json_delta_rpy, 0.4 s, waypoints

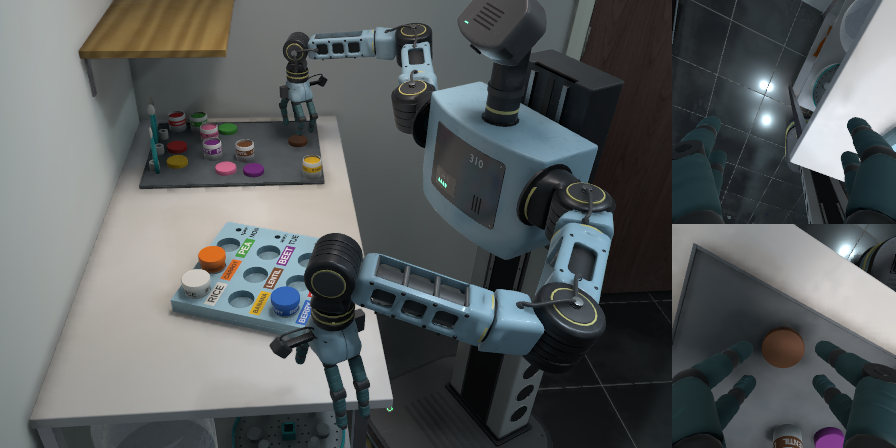R 150 -663 885, 0 1 -100, -8 100 1, 56, tips 19 -36 131, 19 36 131, -19 36 131, -19 -36 131. L 532 237 949, 0 0 -100, 0 -100 0, 112, tips 19 66 131, 19 -66 131, -19 -66 131, -19 66 131. Base. Camera 835 772 1676, -40 -71 -58, -88 48 2

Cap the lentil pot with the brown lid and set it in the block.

{"right": {"position": {"x": 0.6, "y": -0.2, "z": -45.6}, "rotation": {"roll": 0.1, "pitch": 0.0, "yaw": -0.1}, "thumb": {"thumb_x": 0.0, "thumb_y": 0.1, "thumb_z": 0.0}, "index": {"index_x": 0.0, "index_y": 0.3, "index_z": 0.0}, "middle": {"middle_x": 0.0, "middle_y": -0.3, "middle_z": 0.0}, "ring": {"ring_x": 0.0, "ring_y": -0.3, "ring_z": 0.0}}, "left": {"position": {"x": 0.0, "y": -0.1, "z": 0.0}}, "base": {"forward": 0.1, "left": 0.2, "turn_left": 0.0}}
